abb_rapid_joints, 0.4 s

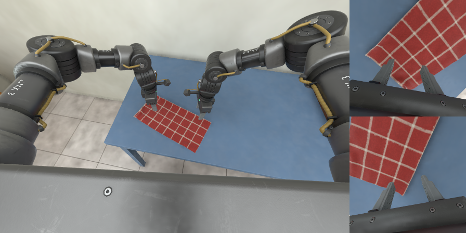R joints 91 10 -125 91 -52 2 74, 508 -106 76, -2 5 -100, 99 12 -2, 59. L joints 81 18 -104 84 -68 -8 72, 548 131 77, 4 -7 -100, -99 -12 -3, 60. Torso joints 778. Base. Head 3 60. Camera 117 4 697, 50 3 -87, 5 -100 0
T_ROB_R: MoveAbsJ [91.3,10.2,-125.2,91.0,-52.3,2.4,73.7], vmax, fine, tool0;
T_ROB_R: g_MoveTo 59.3;
T_ROB_L: MoveAbsJ [80.5,17.8,-103.8,83.5,-67.6,-7.6,72.1], vmax, fine, tool0;
T_ROB_L: g_MoveTo 59.9;
Set_torso [777.9];
Set_base [0.0,0.0,0.0];
Set_head [2.9,60.1];

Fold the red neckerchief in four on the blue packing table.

T_ROB_R: MoveAbsJ [92.1,7.3,-126.5,88.2,-50.5,5.9,59.3], vmax, fine, tool0;
T_ROB_R: g_MoveTo 67.3;
T_ROB_L: MoveAbsJ [78.1,22.2,-100.1,93.6,-69.4,-13.4,91.9], vmax, fine, tool0;
T_ROB_L: g_MoveTo 67.9;
Set_base [-0.1,0.0,0.0];
